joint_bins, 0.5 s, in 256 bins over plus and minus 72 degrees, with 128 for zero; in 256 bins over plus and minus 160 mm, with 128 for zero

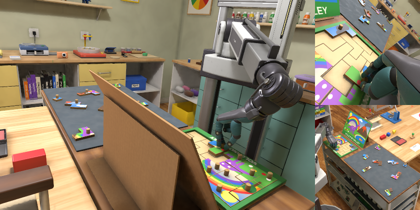R joints -31 78 165 -26 -104 134, 582 214 34, 1 1 -100, -24 -97 -1, 4, tips 15 39 122, 24 60 122, 6 56 123, -8 30 72, -17 31 64. Torso joints 645. Base. Camera 1194 398 360, -76 -56 -34, -62 78 9

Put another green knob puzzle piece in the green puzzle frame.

128 128 128 128 128 128 0 128 128 128 128 128 128 128 128 128 128 128 128 128 128 128 128 128 128 128
